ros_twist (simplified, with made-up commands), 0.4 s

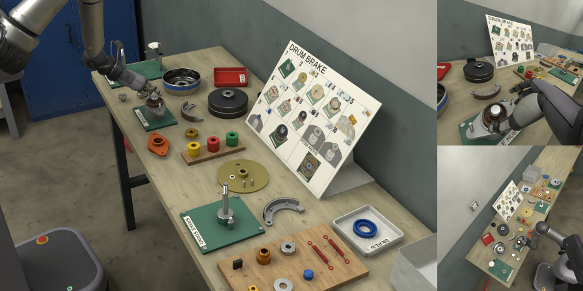R 461 -158 112, 58 19 -79, 31 -95 0, 48, tips 13 -2 104, 13 81 105, 5 36 62, -8 34 55. Base. Camera -157 -1414 898, 47 66 -59, 82 -58 0

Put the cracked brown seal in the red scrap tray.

twist: {linear: {x: 0.022, y: 0.009, z: -0.044}, angular: {x: 0.00, y: 0.00, z: 0.00}}
gripper: {position: 0.047}
thumb: {thumb_x: 0.000, thumb_y: 0.000, thumb_z: 0.000}
index: {index_x: 0.000, index_y: 0.000, index_z: 0.000}
middle: {middle_x: 0.000, middle_y: 0.000, middle_z: 0.000}
ring: {ring_x: 0.000, ring_y: 0.000, ring_z: 0.000}
cmd_vel: {linear: {x: 0.000, y: 0.000}, angular: {z: 0.000}}
